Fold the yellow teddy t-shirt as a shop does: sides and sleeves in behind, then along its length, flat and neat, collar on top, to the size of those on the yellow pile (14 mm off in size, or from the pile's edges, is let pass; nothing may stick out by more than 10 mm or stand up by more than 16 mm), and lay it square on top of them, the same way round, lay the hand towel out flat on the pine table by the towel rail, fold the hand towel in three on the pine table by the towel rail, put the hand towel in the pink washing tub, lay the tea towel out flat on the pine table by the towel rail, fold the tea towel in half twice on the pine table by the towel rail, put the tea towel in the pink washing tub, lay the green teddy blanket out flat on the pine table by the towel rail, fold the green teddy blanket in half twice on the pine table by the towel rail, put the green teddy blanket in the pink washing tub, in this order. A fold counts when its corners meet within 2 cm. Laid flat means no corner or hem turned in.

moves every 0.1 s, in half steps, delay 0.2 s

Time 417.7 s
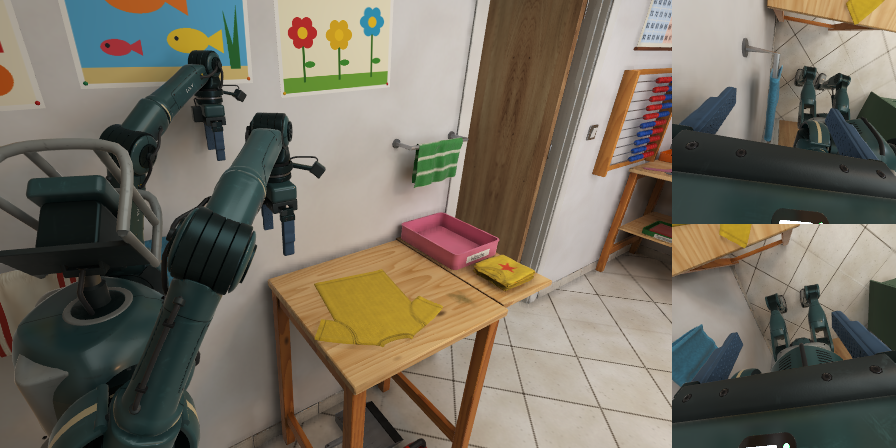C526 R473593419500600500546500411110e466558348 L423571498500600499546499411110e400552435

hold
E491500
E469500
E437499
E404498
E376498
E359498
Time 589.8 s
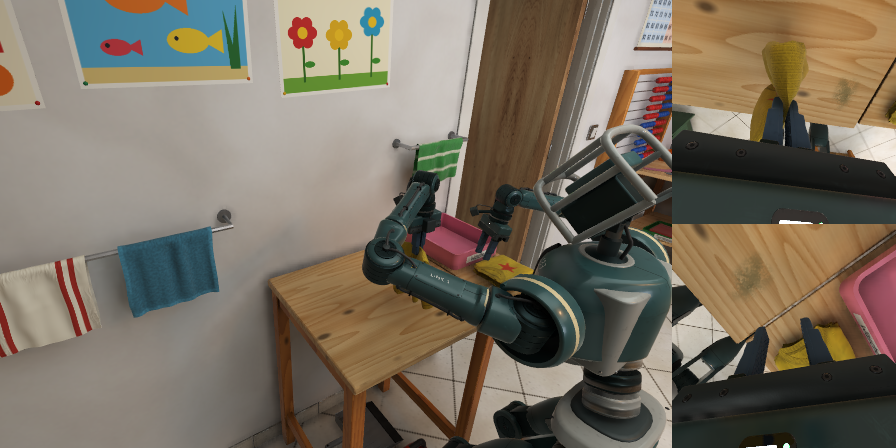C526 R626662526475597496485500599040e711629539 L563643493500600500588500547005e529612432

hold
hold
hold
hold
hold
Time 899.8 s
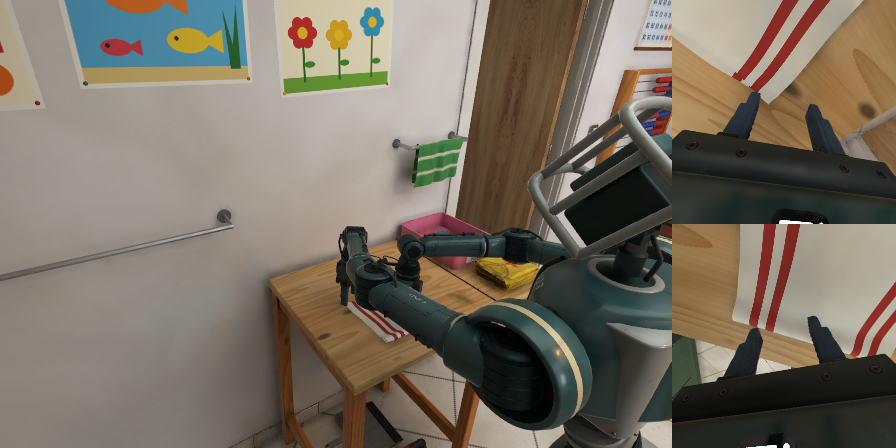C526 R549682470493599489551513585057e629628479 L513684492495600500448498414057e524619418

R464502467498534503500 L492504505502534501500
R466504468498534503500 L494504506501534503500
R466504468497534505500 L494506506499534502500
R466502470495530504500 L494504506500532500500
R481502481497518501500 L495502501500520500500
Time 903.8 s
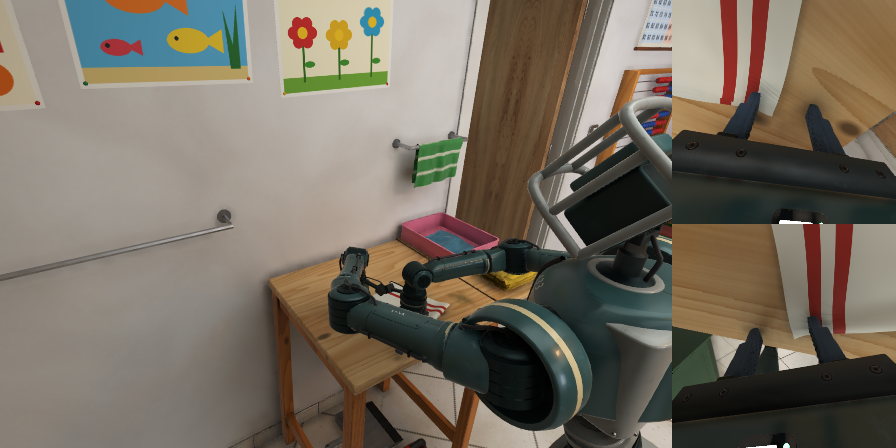C526 R551691450490599488557516581056e628635477 L515693477494600500442497418057e510624405

R554504500502464497500 L526504448497464498500e476496467
R554502504502464497500 L531504449497464498500
R552502503501466498500 L531502449497464498500
R549502508501466498500 L532502451497466498500
R547502514501466498500 L536504456498466499500
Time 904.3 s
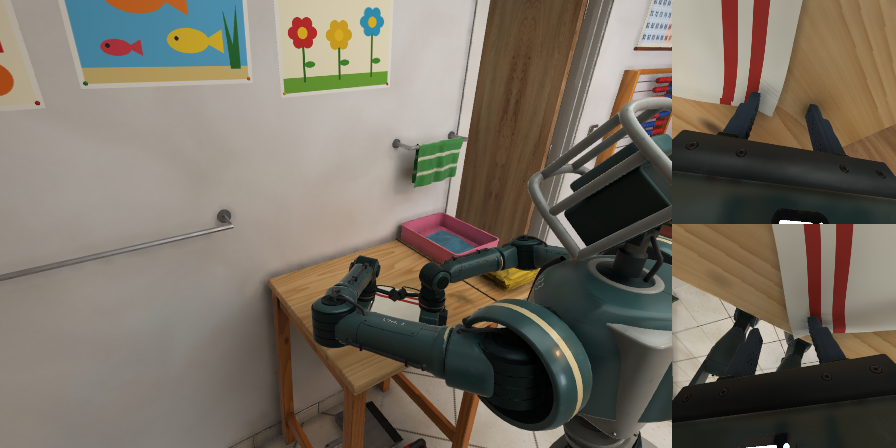C526 R565691450496599489529512595056e637634481 L522693463496600498471497404057e502623395

R547502519501466498500 L538502460498464499500
R545502518503466499500e534484513 L538502460498464496500
R541504520503466499500 L539502463498466496500
R538502525503466499500 L543502467498466499500
R536502529501466498500 L544502473498466499500
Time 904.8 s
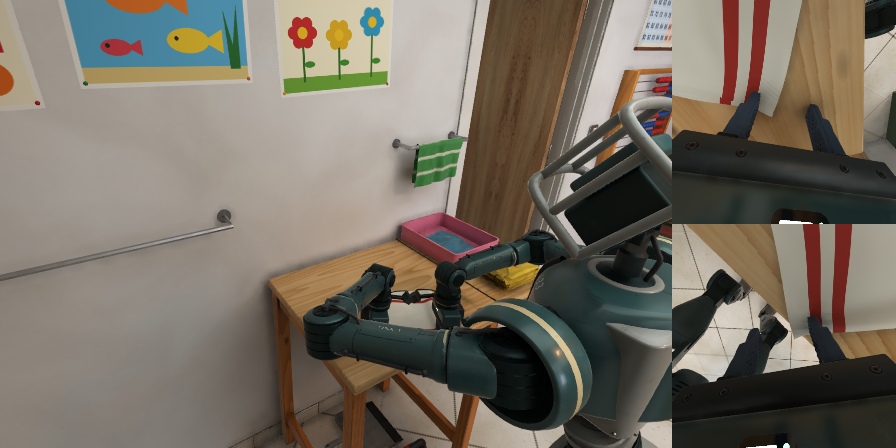C526 R578692453499600491497509600056e647632485 L532693452499600497503497400057e499625389

R535502531501466498500 L546502474498466499500
R533502531503466499500 L544502477499466497500e502504504
R528504535502466501500 L545502483499466497500
R525504541502466501500 L547502488499466497500
R525502541502466501500 L547502488499466497500
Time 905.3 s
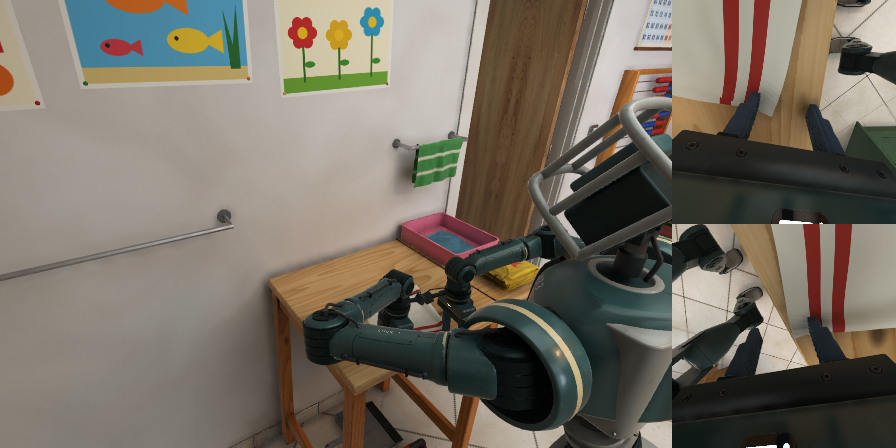C526 R588692463501600495463505593056e658628488 L545693445501600497537497407057e499627388

R517502529503476499500 L533502492498476499500
L515502495498490499500
hold
L500502500
hold
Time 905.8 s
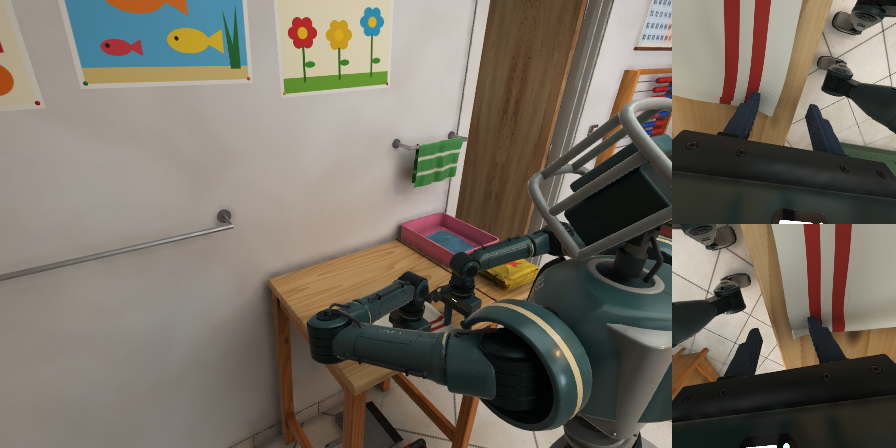C526 R591692468502600497447503585056e662627488 L551693443502600498553497415057e501628390

R501506498509500505500 L501506498509500505500
R503510495522500513500 L503510495522500513500
R507512492531500519500 L504512493528500519500
R505512491530500520500 L502512492530500520500
R505512491530500520500e507506497 L502512492531502519500
R505512491533500520500 L503512490531502519500
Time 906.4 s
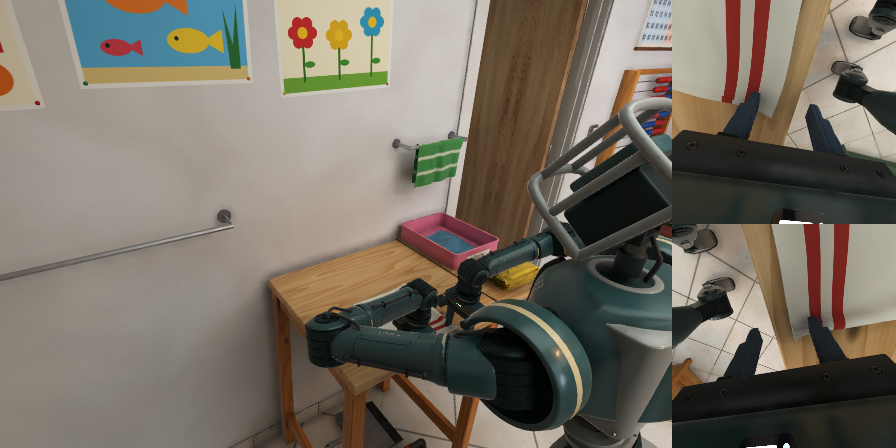C526 R592694467492599514448483584057e665628488 L552694442491599514552516416057e500630388

R505512491533500520500 L503512490531500519500
R508510491531500519497 L504512493531500519497
R505508491527500517500 L504510493528500519500
R504508493525500517500 L501510494525500517496
R503506495523500516500 L501510494524500514500
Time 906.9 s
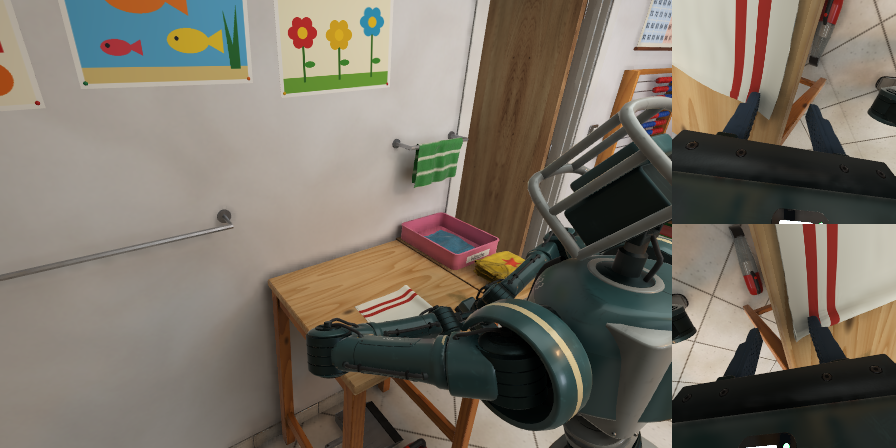C526 R593696466476589539453454575054e666631487 L553696441476589539547546425057e500634386

R504506493524500514500 L501508494524500514500e511520504
R503506495524500514500 L501508494523500516500
R503504495524500514496 L500508496521500515496
R503502495524500514500 L500506496521500515500
R503504495522500513497 L503508495521502515497
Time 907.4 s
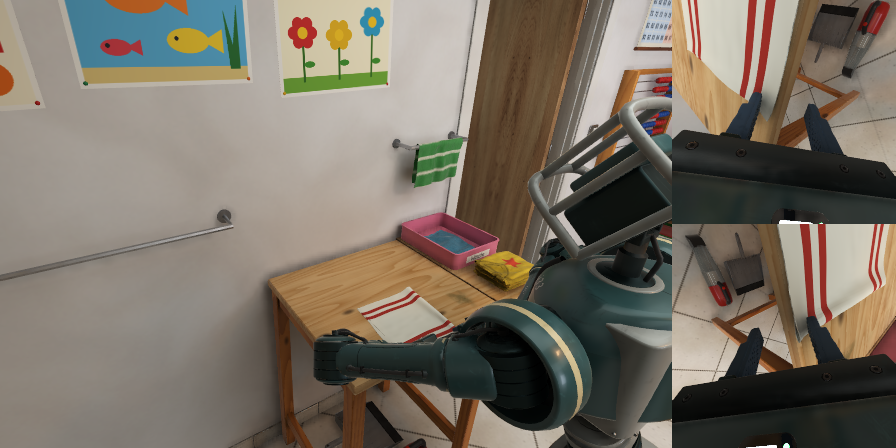C526 R594697464464573558462432562054e664639485 L554698439464573558539569438053e504640387

R502502497522500513500 L503506495524500514500
R504502498524500514500 L502506497524500514497
R502502497524500514500e501538479 L502506497521500515500e517538487
R501502494523500516500e511544474 L501506494521500515500e517544475
R502500497517500510500 L501504494514500511500
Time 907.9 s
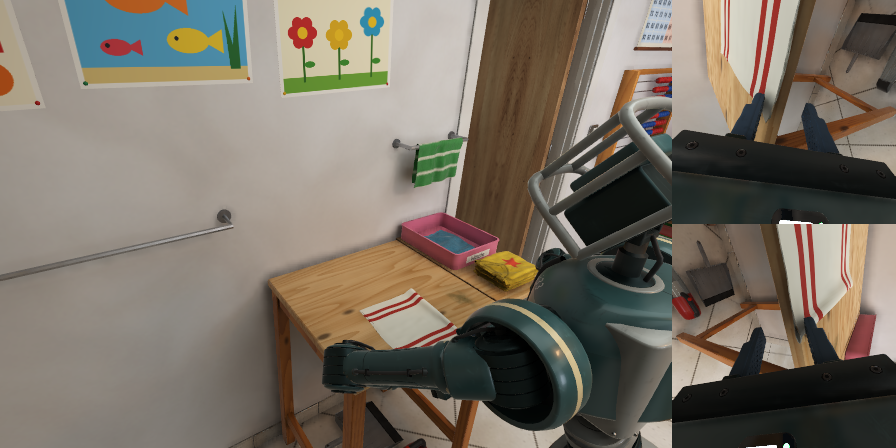C526 R595698463455553572472415545048e661646481 L554698439456552573528585456047e508647388

R501500498507500504497
R500500500500500500497
hold
R499500502500500500500
hold
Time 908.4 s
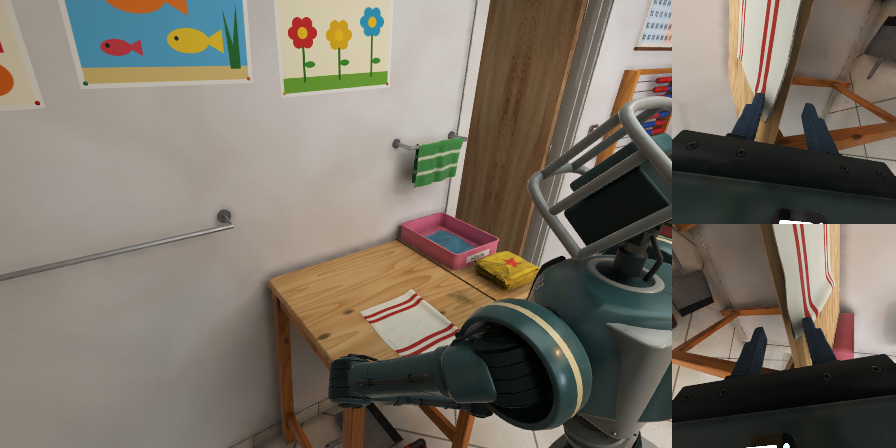C526 R595698462452541578479409535045e663652478 L555698438452541578522591466046e511653385

hold
R500496500500500500494e509506496 L499498502500500500492e497506489
R499490502500500500487e516506496 L498494503500500500485e496506484
R499488502e515506498 L498490503e495504485
R499488502500500500493e513504498 L499492502497502501489e495504485
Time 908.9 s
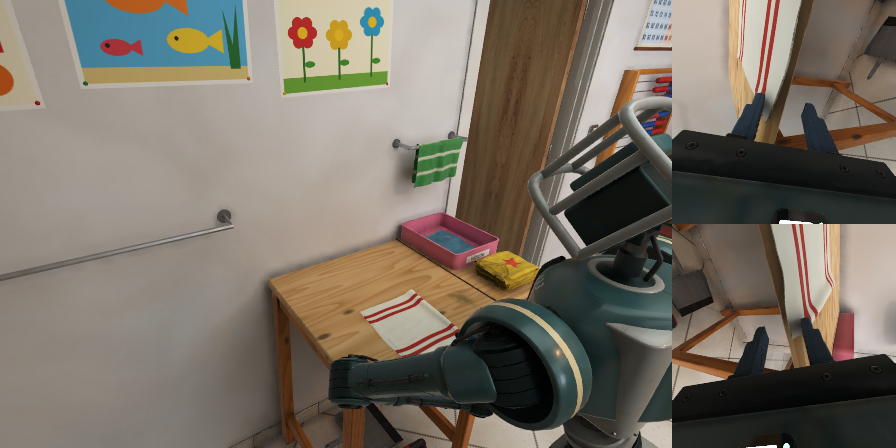C526 R595698462452541578479409535039e663652478 L555698438452541578522591466044e510654384

R499488502e514504497 L499490502e495504485
R498486503500500500493e514504497 L497490501498500499493e497504486
R498486503e514504497 L498486503500500500500
R499488502e511504497 L498486503
R499492502e505502499 L498490503
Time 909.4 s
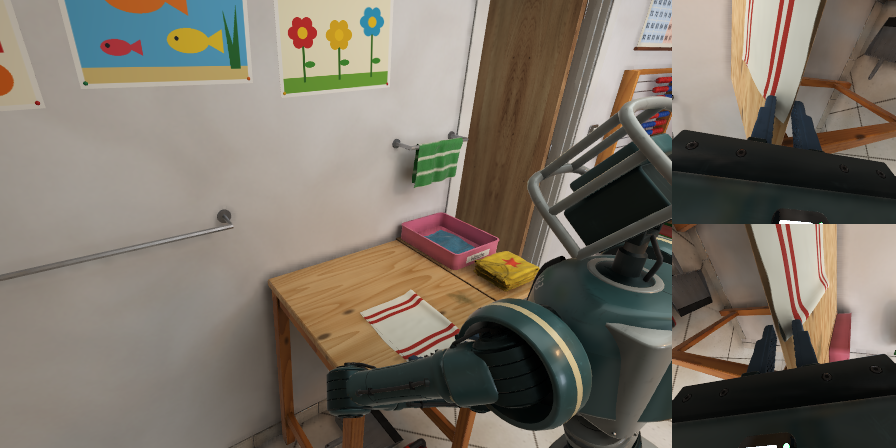C526 R595694463452541578479409535018e667653477 L554695438452541578522591465018e509655381

hold
hold
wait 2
R500498500500500500491 L499498502500500500491
R499496502500500500482 L499496502500500500482
R498496503 L499496502
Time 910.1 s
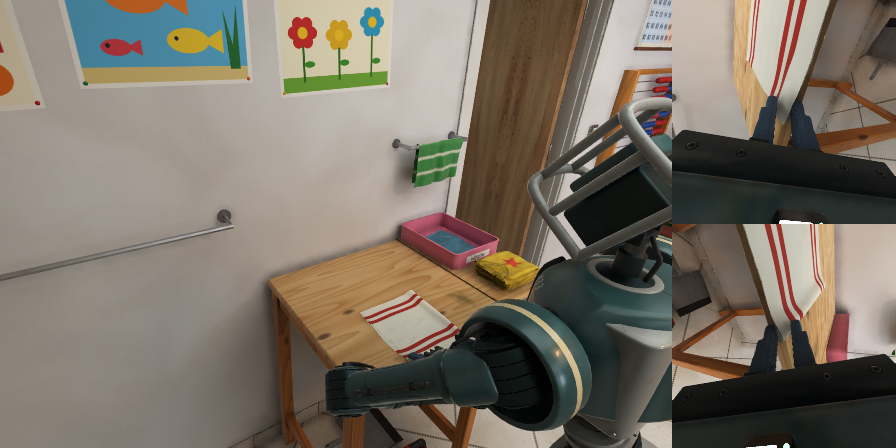C526 R595693463452541578479409535018e669654476 L554693439452541578522591465018e509654381

R499496502 L499496502
hold
R500498500
L500500500
hold
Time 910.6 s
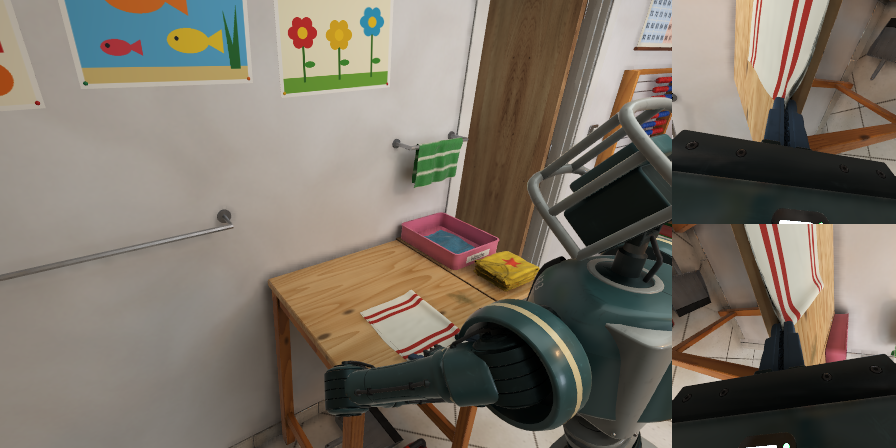C526 R594692463452541578479409535002e669653477 L554692439452541578522591465002e509654381

hold
R494480510490500494500 L495480509490500494500
R489462519479500488500 L490460517479500488500
R486460524476500486500 L487458522476500486500
R486466524479500485500 L486466524478500487500
R485468526480500486500 L487468525479500488500
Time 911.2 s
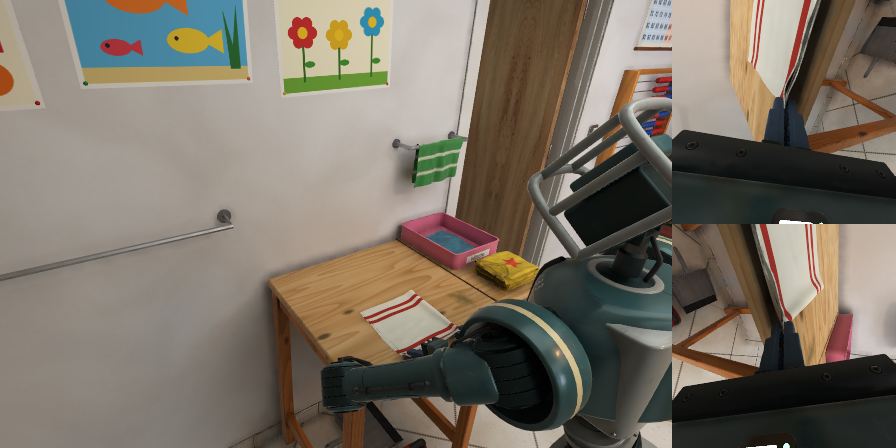C526 R593687466454548574475412541002e670650479 L553688441454548575526587459002e506650381

R485470526478500487500 L487468525478500487500
R484472530476500486500 L485472528478500487500
R483474532476500486500e499456518 L481474531476500486500
R482474534476500486500 L481474531476500486500
R481474535477500484500 L483474532477500484500
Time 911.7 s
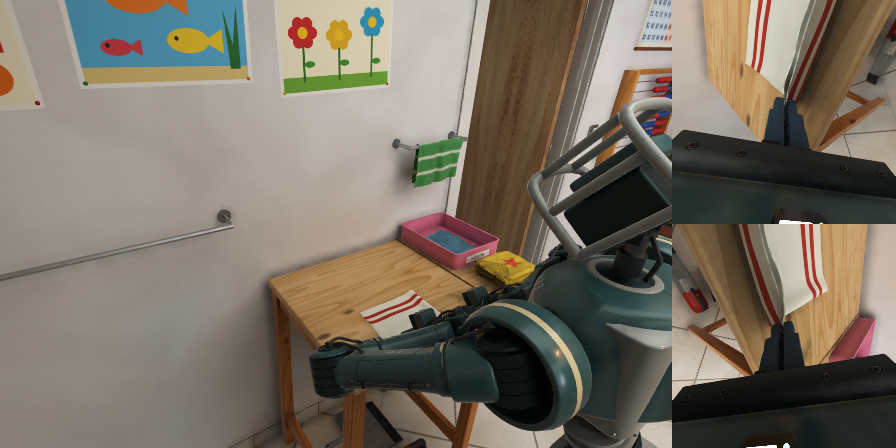C526 R589679473462568562464427558002e670640484 L549679448461568563536573442002e502641383

R480480537475500483500 L483480536474500485500
R479488539474502485500 L480486537474500485500e499468521
R479492539474502485500 L479490539474500485500
R478492540474500485500 L479490539475500483500
R477498542474500485500 L478498540475500483500
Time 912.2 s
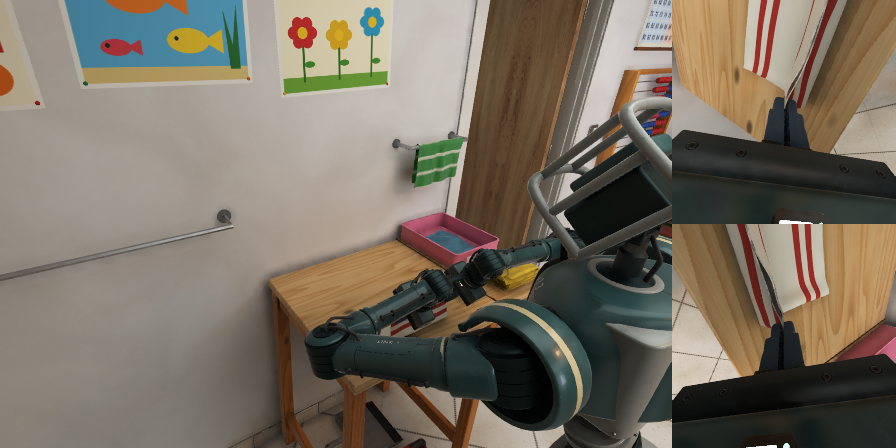C526 R584673483473585545455447572002e668631487 L544674457472585545545553428002e500633387

R476508544474500485500 L479508543475500483500
R475512546474500485500 L476512544474500485500
R472514546474500485500 L475516546474500485500
R471528552473500483500 L472528551474500485500
R469542559473500483500 L470542554473500483500
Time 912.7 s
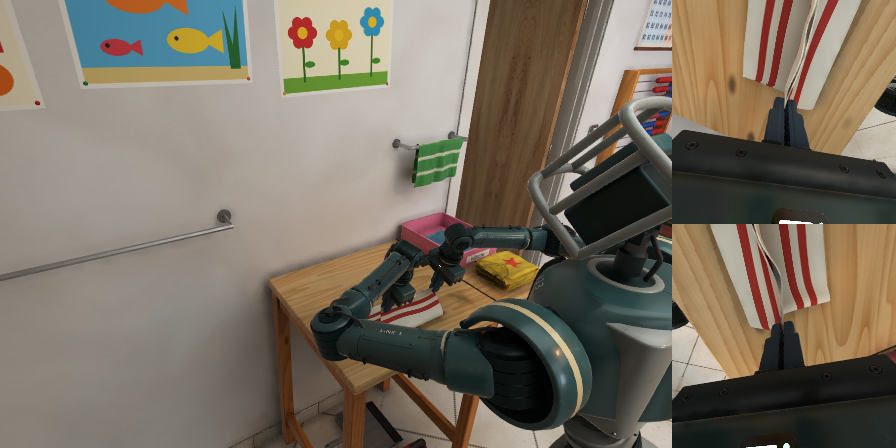C526 R577673494486596523449473582002e660628488 L538674468486597522551526418002e504629395

R477538547479500488500 L477540542479500488500
R485528528490500494500 L486528527490500494500
R491522518495500497500 L491522515495500497500
R492522516495500497500 L492522514497500498500
R494514510 L494516510
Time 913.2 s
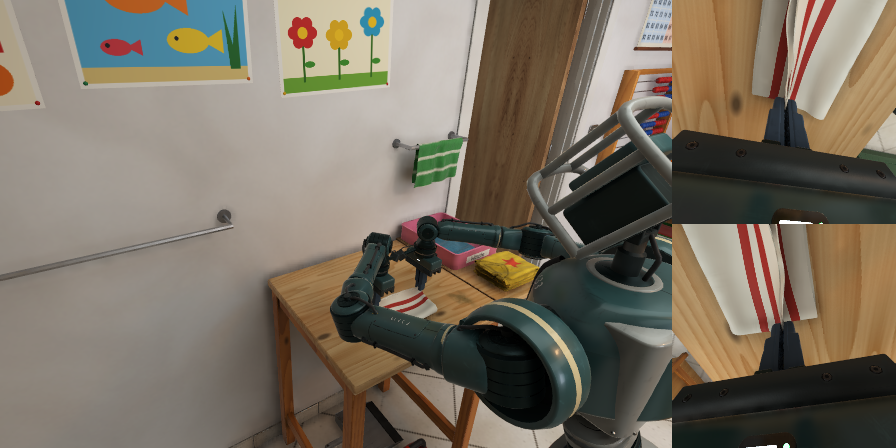C526 R571681506498600502447497585002e644628485 L532682480499600502552502415002e513630407

hold
R500500500
hold
L498500499498500499500
hold
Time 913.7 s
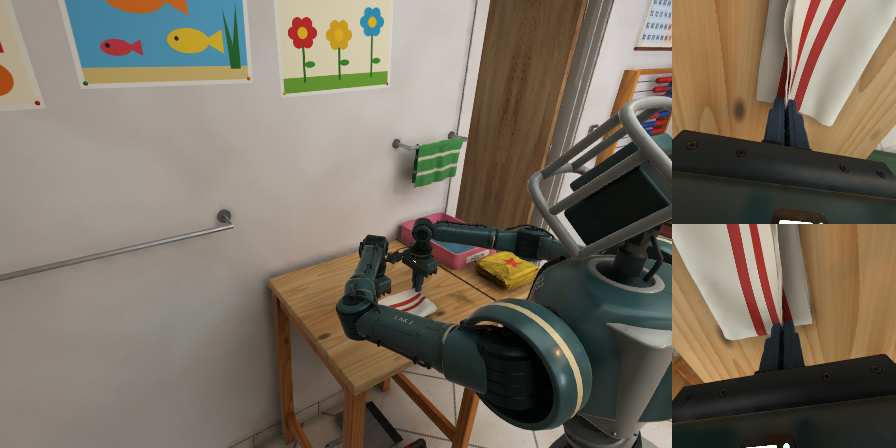C526 R570684508500600500447500585002e641629484 L530685482500600501552501415002e515630408

hold
R498504503 L500504504
R496510507 L498510508
R496512507 L496512507
R496512507 L494512506
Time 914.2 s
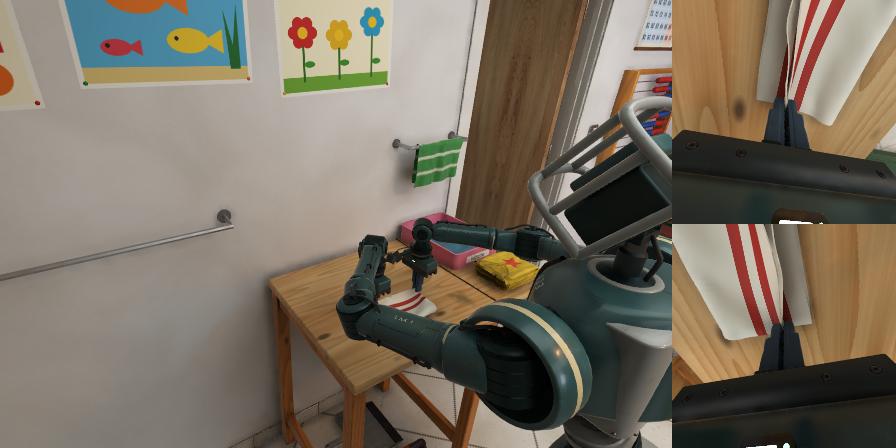C526 R569685509500600500447500585002e641629484 L530686482501600500552500415002e516630409

R496512507 L495512504
R497512505 L498514503
R498512503 L498514503
R499512502 L499512502
L501506503
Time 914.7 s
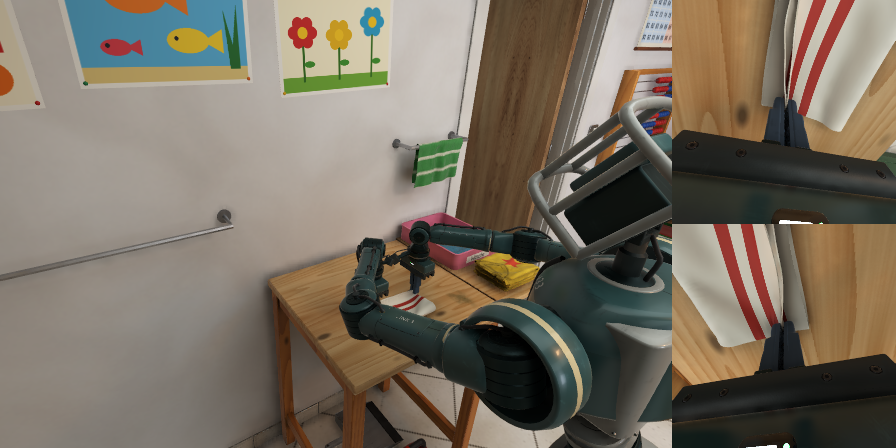C526 R568688511500600500447500585002e638630483 L529689484501600500552500415002e518631410

R500502500
L500500500
hold
R500500500500500500510 L500500500500498500510
R499500502 L499500502
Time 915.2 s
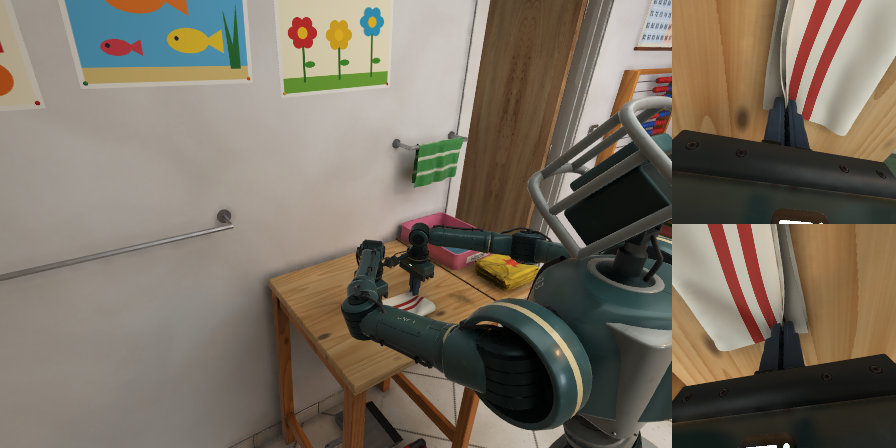C526 R568690511500600500447500585002e638631483 L529691484500600500552500415002e518632410

R498498503500500500521 L498498503500500500520
L498496503
R498496503500502500517 L498496503500500500517
R498492503 L498492503
R497486505500500500516 L497486505500500500515
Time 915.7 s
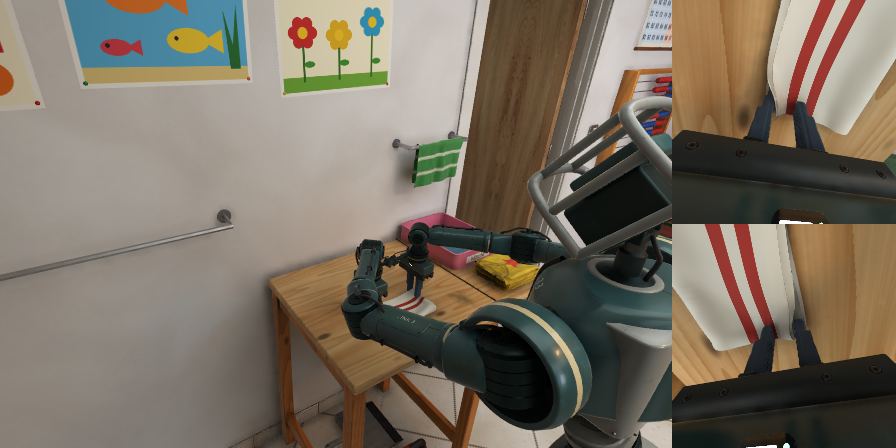C526 R568689511500600500447500585025e638630482 L529690485500600500553500415026e519632411

R498482503 L497482505
R499482502500500500508 L499482502500500500508
R503480495 L503480495
R508478486500500500505 L507478488499500502505
R510476483 L509476485
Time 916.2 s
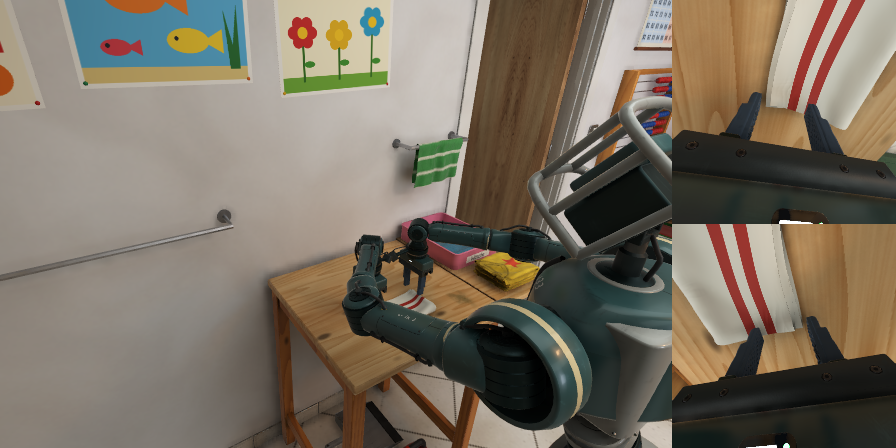C526 R567686512500600500448500585055e637629483 L528687486501600500553500415055e519630411

R514478480500500500510e523490512 L512478479500500500510
R525486462e540496515 L524486461e470500473
R536494444 L533494445
R528498458 L525496459
L509500485
